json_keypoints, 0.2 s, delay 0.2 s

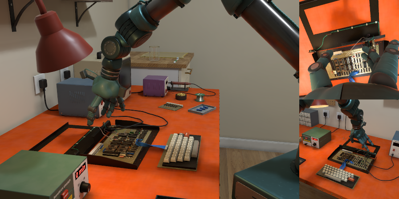R 601 371 98, 24 17 -96, 57 -82 -1, 80, tips 0 -55 144, 35 100 132, 12 43 146, -12 43 146, -35 103 129. Camera -306 740 429, 81 -51 -27, -53 -85 0
{"arm": {"points": [572.1, 350.2, 213.0, 572.1, 412.2, 98.7, 629.3, 330.2, 97.9], "thumb": [0.0, -54.9, 144.3], "index": [34.5, 100.0, 131.5], "middle": [11.5, 43.3, 146.5], "ring": [-11.5, 43.1, 146.2], "little": [-34.5, 102.5, 128.9]}}

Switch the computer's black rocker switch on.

{"arm": {"points": [561.2, 362.2, 217.1, 556.1, 412.8, 103.2, 610.3, 371.1, 102.7], "thumb": [0.0, -39.8, 144.3], "index": [34.5, 102.7, 128.9], "middle": [11.5, 25.0, 146.5], "ring": [-11.5, 25.3, 146.3], "little": [-34.5, 102.6, 128.8]}}
